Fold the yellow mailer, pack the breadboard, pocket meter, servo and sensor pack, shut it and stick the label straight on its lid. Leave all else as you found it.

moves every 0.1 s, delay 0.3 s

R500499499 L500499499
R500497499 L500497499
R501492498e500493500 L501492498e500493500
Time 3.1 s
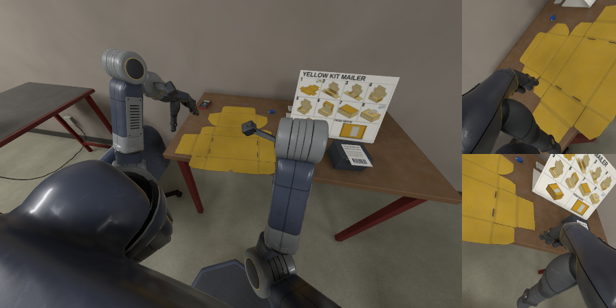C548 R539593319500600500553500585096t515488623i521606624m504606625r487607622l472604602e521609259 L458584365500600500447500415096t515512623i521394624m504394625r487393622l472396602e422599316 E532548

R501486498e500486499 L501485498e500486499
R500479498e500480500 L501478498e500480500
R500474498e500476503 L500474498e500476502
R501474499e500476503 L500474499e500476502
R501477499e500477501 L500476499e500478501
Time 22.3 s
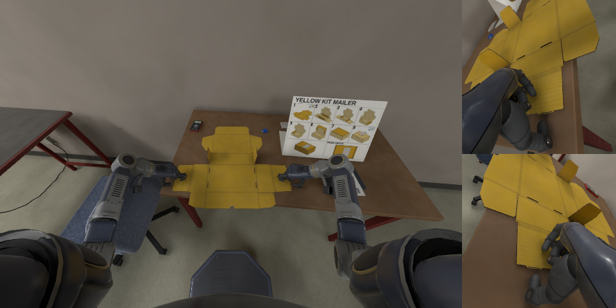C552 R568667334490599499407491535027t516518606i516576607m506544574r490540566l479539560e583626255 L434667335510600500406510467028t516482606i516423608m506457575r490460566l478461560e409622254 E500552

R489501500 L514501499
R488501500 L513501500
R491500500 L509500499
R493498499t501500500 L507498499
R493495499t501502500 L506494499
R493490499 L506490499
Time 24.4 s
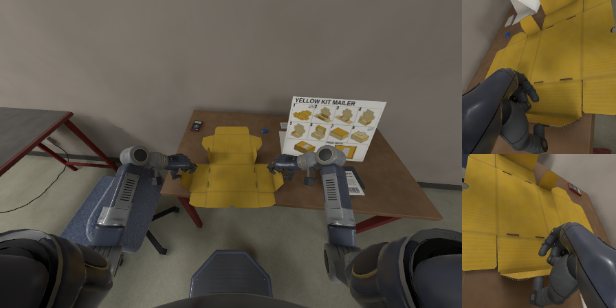C552 R551649336495600501416495555019t510519606i518562608m506544574r490540566l479539560e577629255 L452649336505600501416505446020t508482606i518437608m506457575r490460566l478461560e414625255 E500552

Rt502511499i502487494m500500497r500500497 Lt503489499i502514493m500500497r500500497l501500497
Rt504513497i502488496m500500497r500500497l501501498 L500500499t504487497i502512495m500500497r500500497
Rt503510497i502491496m500500498r500500498l500500498 Lt503490498i502510496r500500498
Rt502503499i501497497m500500501r500500501l500500501 Lt501498498i500503497m500500501r500500501l500500501
Rt500497498i500500497m500500502 Lt500503500i500500498m500500502
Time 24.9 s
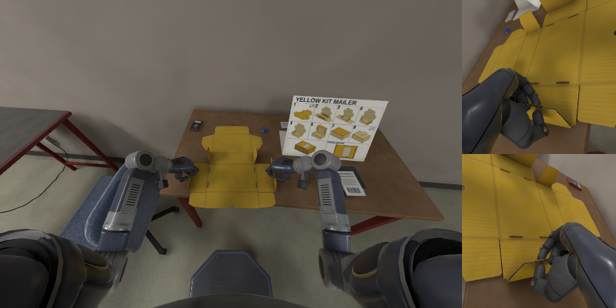C552 R548653333493600499418495558000t515534603i520553603m506544571r490540563l479540556e573630250 L455653334507600499418505444000t515467602i520447603m507456571r490460562l479461556e417627250 E500552

Rt500496500i500501498 Lt500504499i500499498
Rt500494500i500503499 Lt500505500i500497499r500500501
Rt500495500i500505500 Lt500505501i500495500
Rt499486506i497517503m500500503r500500502l500499501 Lt499511504i497483503m500500502r500500502l500500502
Rt500488504i497519504l500500502 Lt500513505i497481504m500500503
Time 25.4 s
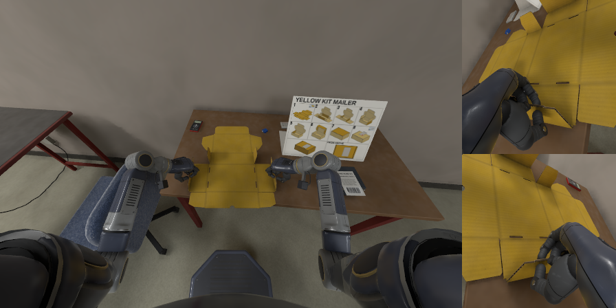C552 R548653333493600500419494558000t515533603i520554603m507544570r490540563l479540557e573630250 L454653334507600500418506444001t515467603i519446604m507457571r491460562l479461556e417627250 E500552

Ri497515503m500500504r500500502l500500502 Lt500509502m500500504r500500502l500500502
Rt500497499m499501504r500500502 Lt501504500i499493501m499499504l500500502
Rt501498500m499501504 Lr499500502
Ri500501501m500500504 Lt501501500m500499503
R502501499m500500503 L499500499m500500502
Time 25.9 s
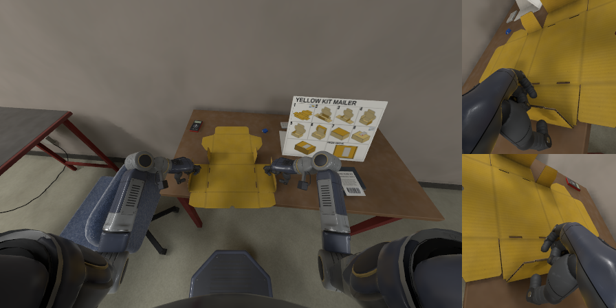C552 R548653333492600500419494558025t515518607i517574607m507543572r490540565l479540558e573631250 L454653334507600500418506443026t515482607i517426607m507457573r491460564l479461558e417627250 E500552

R510498499 L491498499
R519493500m500500501e512496503 L481494499
R524479501e521492509 L475480498
R522465503500498499500t500497503i499503503m500500499 L476468495501498500500m500500499
R498466511500493499500m500500498 L492471484502493500500
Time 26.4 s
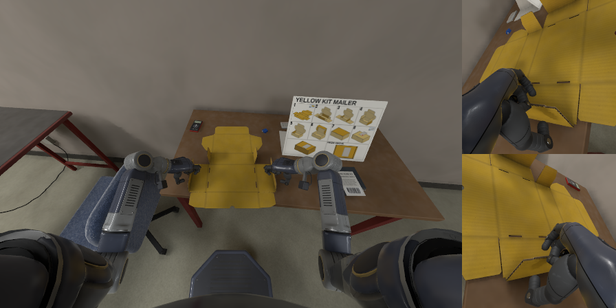C552 R550653333492600500419494558028t516517607i516577608m506544576r490540566l479539559e573630250 L453653334507600500418506443028t516483607i516423607m506456576r490460566l479461560e417627250 E500552

R472477518500489498500 L510481474503488499500m500500498e525514474
R465489518501489498500t499497503i499504504 L519489473503488498500e539517471
R469496515501491499500i500503504 L519494476503489499500e547515475
R472499513501492499500t500498503 L519496478503490499500e559513479
R475501511501493499500t500497506i500503505 L518496482503491499500
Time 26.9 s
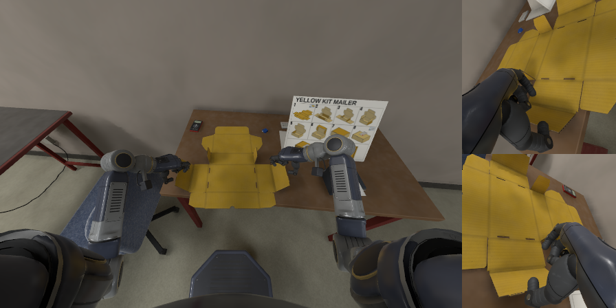C552 R552639338494600499414496550033t516514610i515580611m506544575r490540566l479539559e584624261 L447641328508600504424508436029t516483607i516423607m506456575r490460566l479461560e418628244 E500552

R479504509501495500500t500497505 L516498487502493500500e589500500
R482506508500495500500 L516501489501494500500e577490501
R482506508500495499500t500499501 L515504488501495499500e559486493
R481506507501495499500 L514503489501494499500e545484486
R484505506501496500500 L511503490501495500500e526488482
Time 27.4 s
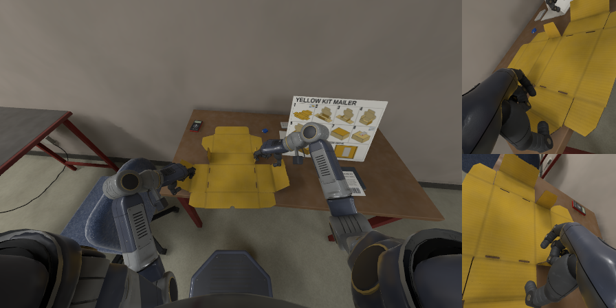C552 R537639345497600499407497537041t515509617i515586618m506544575r490540566l479539559e584619272 L456638319509599512437515424029t516483607i516423607m506456574r490460566l479461560e457633236 E500552

R491502502 L505502493e499498484
L501501497500499500500e479507488
Le474508491
Le476506493
Le479505495
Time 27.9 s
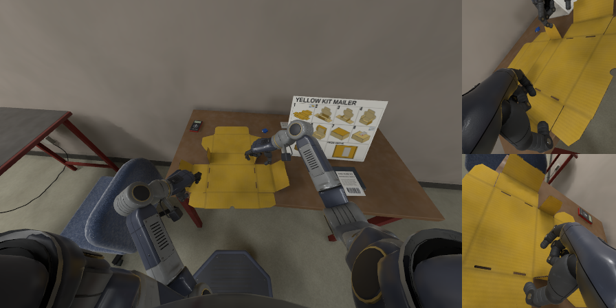C552 R529642349498600499405498530042t515508618i515586619m506544575r490540566l479539559e582617278 L463640314509599514444517419029t516483607i516423607m506456574r490460566l479461560e476627229 E500552

R500500499 L500499499e481504496
Le482503496
Le484502497
Le486502497
Le487502498
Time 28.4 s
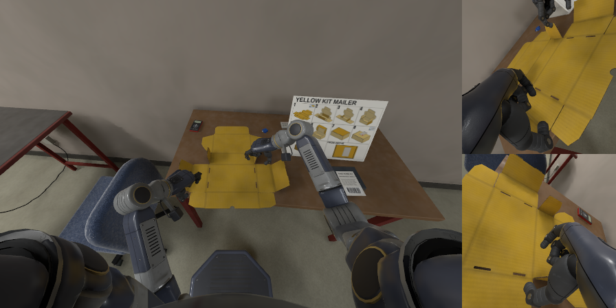C552 R529642349497600499405498530042t515508618i515586619m506544575r490540566l479539559e582617278 L463639314509599514445516418029t516483607i516423607m506456574r490460566l479461560e465630225 E500552

Le487501498
Le488501498
Le489501499
Le489501499
hold
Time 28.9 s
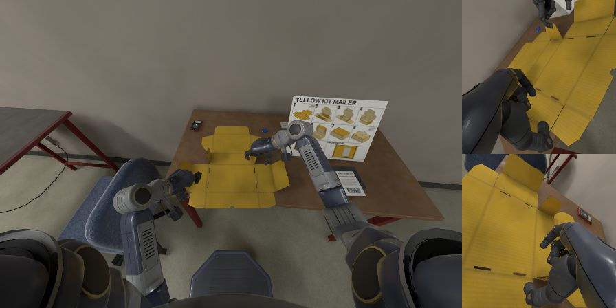C552 R529642349497600499405498530042t515508618i515586619m506544575r490540566l479539559e582617278 L463639314509599514445517418029t516483607i516423607m506456574r490460566l479461560e457631223 E500552

Le490500499
Le488500499
Le489500499
Le490500500
R498501500500499499500t500499502i500502504 L502501499
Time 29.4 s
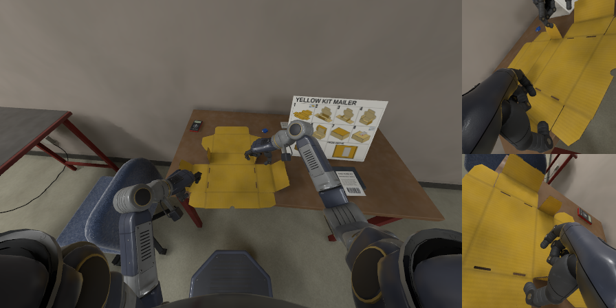C552 R529642349497600499405498530042t515508618i515586619m506544575r490540566l479539559e582617278 L463639314509599514445517418029t516483607i516423607m506456574r490460566l479461560e452631222 E500552

R483508507501494499500t502496505i500503505 L515507494502494500500e488493477
R467518515501489498500 L531514489504486499500e482484457
R468531513500491498500t500498503 L539517486505483499500e482480456
R479541508500496499500 L539518486506483498500e490482466
R490539503 L537521488506484498500e500485474
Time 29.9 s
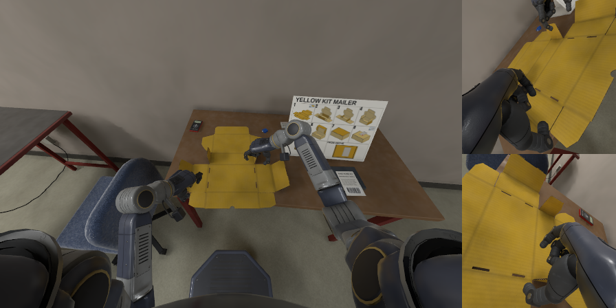C552 R526643351498600499404498526045t516506620i515589623m506544575r490540566l479539559e581616280 L465641313508599515448517416029t516483607i516423607m506456574r490460566l479461560e446630217 E500552

R497529500501500501500t499500500 L532525491506484498500e511488479
R500520500 L524532494506483498500
R500515499 L517538497506483498500
R501512498t498501500 L511536499505486498500
Rt499501500 L506530501504489499500
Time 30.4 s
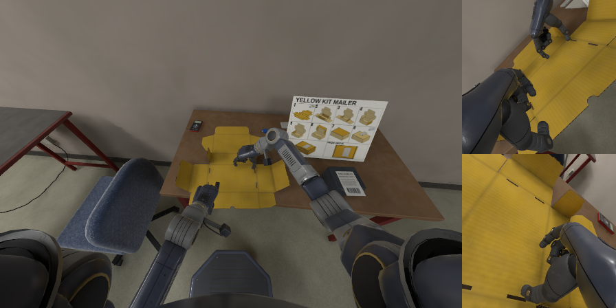C552 R517661355500600499402500518047t515504623i515589624m506544575r490540566l479540559e574616285 L485652308504596526476526406029t516483607i516423607m506456574r490460566l479461560e444622200 E500552

Rt499501500 L503518502502493499500
Ri501500501 L501507501
Rt498502500
hold
Rt497502500
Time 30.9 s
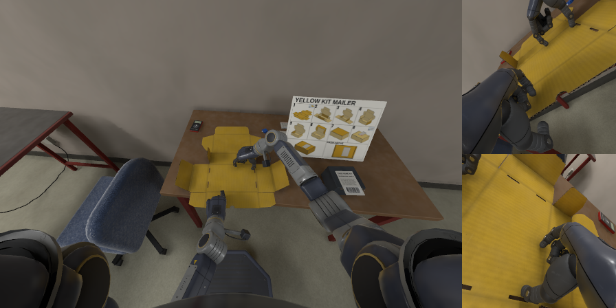C552 R516663356500600500402500518048t516503623i514589624m506544575r490540566l479539559e573616286 L490668308500594534499534406029t516483607i516423607m506456574r490460566l479461560e459617195 E500552

hold
L499500502
Rt496502499 L498500502
hold
hold
Ri501499500
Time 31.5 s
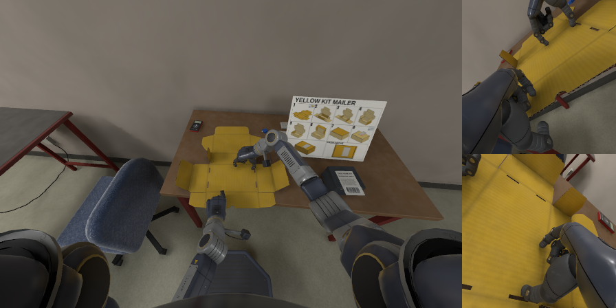C552 R516663357500600500402500518047t516504623i515590624m506544575r490540566l479539559e573616286 L490669309500594534500534406029t516483607i516423607m506456574r490460566l479461560e460617195 E500552

Rt497502500
L495500506
L485502517498500500500
L482500521497500500500
Ri501498500 L489494514
Rt497502500 L497487507499500500500
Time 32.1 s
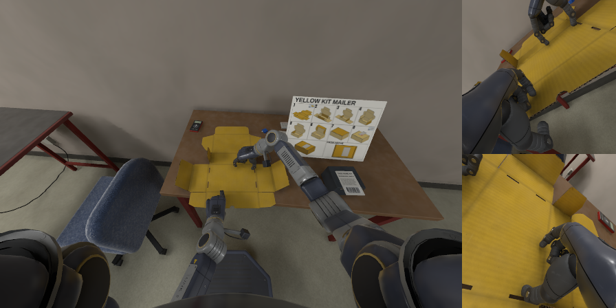C552 R517663357500600500402500519048t515504623i515590624m506544575r490540566l479539559e573616286 L489669309500594534500534406029t516483607i516423607m506456574r490460566l479461560e459617196 E500552

R500512498t496502501i501498501 L500480506
L500474510
L500470516
L501471522
Rt496504500 L501475528
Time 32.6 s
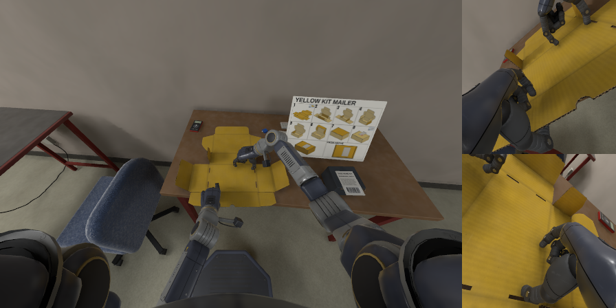C552 R516662357500600500402500519048t516503623i515589624m506544575r490540566l479539559e573616286 L485664316500595531500531405030t516484607i516423607m506456574r490460566l479461560e455622202 E500552

L501480533t501498499
Ri502500500 L501488536
L501496537t502497498
L501503534
L500509528
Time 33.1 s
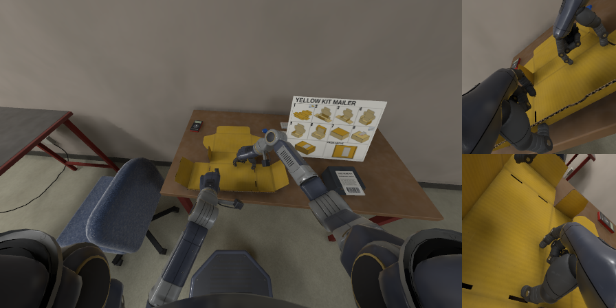C552 R516662357501600500402500519048t515503623i514589624m506544575r490540566l479539559e574616286 L485651327500595531499531405030t515485608i516423607m506456574r490460566l479461560e451630218 E500552

L500512522
Rt497502501i502498501 L500512516
L500512511
Ri502497501 L499511507
Lt500501500
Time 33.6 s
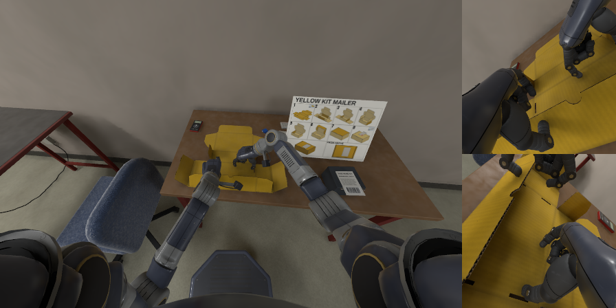C552 R516663357500600500402500519047t515505623i515590624m506544575r490540566l479539559e573616286 L485653342500595531499531405028t517482606i516423607m506456574r490460566l479461560e445634237 E500552

L499505502499502500500t500499500i500501500
L501503498496506501500t500497500i501504499m500500499r500499499l500500499
L503501494493509502500t500493499i501508498m500500497r500500497l501500497
Rt497502500i501498500 L504499492493511502500t500501501i500500501m500500501r501500500l501500500
Rt497502500 L504497490493512502500t500502501i499499501m500500501r500500501l500500501
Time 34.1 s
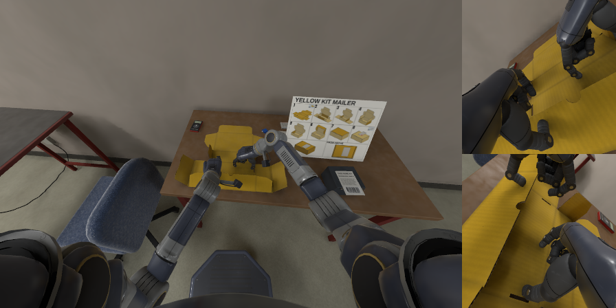C552 R516662357500600500402500519047t514505624i515590624m506544575r490540566l479539559e573616286 L485655345501595531498531405027t517481606i516423607m506456574r490460566l479461560e444634240 E500552

Ri501498500 L504497487493511502500t501502501m500500502
Rt497502500 L504498485493511502500i500501500
L505499485492511502500t501499500
Ri500498500 L504498485493511501500t500499500
L503499485493510501500t500495499i501504499m500500499r500500499l501500499
